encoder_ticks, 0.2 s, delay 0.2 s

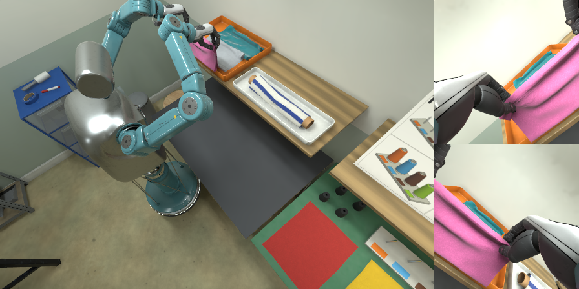R joints 125 30 -73 95 67 -95 61, 549 -121 535, 29 0 -96, 96 -1 29, 0, tips 17 43 122, 21 57 125, 4 57 125. L joints 125 25 -73 92 66 -95 62, 551 95 535, 29 0 -96, -96 0 -29, 0, tips 15 -37 126, 21 -51 126, 6 -51 125. Torso joints 302. Base. Camera 148 -808 1073, 21 47 -86, 79 -60 -13
3469,2384,1216,3125,2812,969,2740,0,17,43,122,21,57,125,4,57,125,3468,2334,1216,3093,2805,967,2752,0,15,-37,126,21,-51,126,6,-51,125,302,0,0,2048

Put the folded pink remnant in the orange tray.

3438,2371,1203,3084,2799,995,2720,0,19,64,112,20,39,117,5,48,120,3436,2327,1204,3059,2789,997,2728,0,19,-74,108,18,-28,114,5,-42,120,302,0,0,2048
